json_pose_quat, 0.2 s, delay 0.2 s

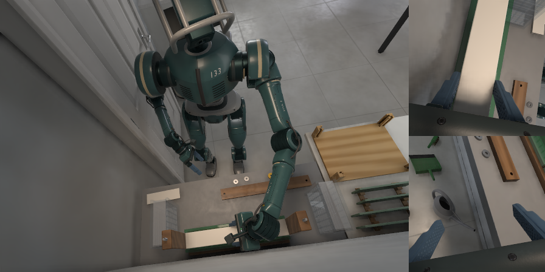R 293 -73 46, 42 60 -68, 83 5 56, 110. L 629 102 236, 6 -45 -89, -99 -15 1, 53. Base. Camera 676 128 1076, -47 -16 -87, -4 99 -16
{"right": {"position": [0.293, -0.073, 0.046], "rotation": [0.017, -0.562, -0.724, -0.399], "gripper": 0.110}, "left": {"position": [0.629, 0.102, 0.236], "rotation": [0.157, 0.739, -0.631, 0.175], "gripper": 0.053}, "base": [0.000, 0.000, 0.000]}

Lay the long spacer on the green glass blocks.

{"left": {"position": [0.628, 0.102, 0.226], "rotation": [0.170, 0.735, -0.628, 0.191], "gripper": 0.041}}
